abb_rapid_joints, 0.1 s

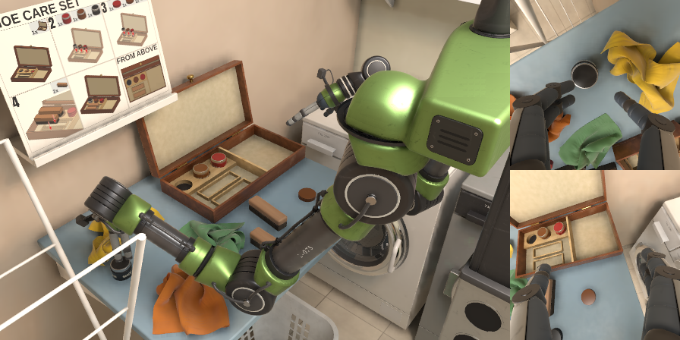R joints 17 8 140 53 -104 103, 528 -239 1102, 64 0 -77, -13 -98 -11, 126, tips 0 -75 146, 12 74 147, -12 74 147. L joints 22 26 93 36 -89 135, 640 369 964, 9 -6 -99, 84 -52 11, 57, tips 0 37 146, 12 -37 147, -12 -37 147. Torso joints 619. Base. Camera -179 808 1815, 53 -61 -59, -75 -66 -1
T_ROB_R: MoveAbsJ [16.9,8.4,139.7,52.9,-103.9,103.0], vmax, fine, tool0;
T_ROB_R: g_MoveTo 126.1;
T_ROB_R: Set_thumb [0.0,-74.9,145.6];
T_ROB_R: Set_index [11.5,73.7,146.7];
T_ROB_R: Set_middle [-11.5,73.7,146.7];
T_ROB_L: MoveAbsJ [22.4,26.4,93.4,35.9,-88.7,135.2], vmax, fine, tool0;
T_ROB_L: g_MoveTo 57.0;
T_ROB_L: Set_thumb [0.0,37.3,145.7];
T_ROB_L: Set_index [11.5,-37.1,146.6];
T_ROB_L: Set_middle [-11.5,-36.6,146.6];
Set_torso [619.0];
Set_base [0.0,0.0,0.0];

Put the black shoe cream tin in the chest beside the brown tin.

T_ROB_R: Set_thumb [0.0,-74.8,145.6];
T_ROB_L: MoveAbsJ [24.3,26.5,92.7,36.8,-89.1,133.4], vmax, fine, tool0;
T_ROB_L: g_MoveTo 56.2;
T_ROB_L: Set_thumb [0.0,37.2,145.7];
T_ROB_L: Set_index [11.5,-36.7,146.5];
T_ROB_L: Set_middle [-11.5,-37.2,146.4];
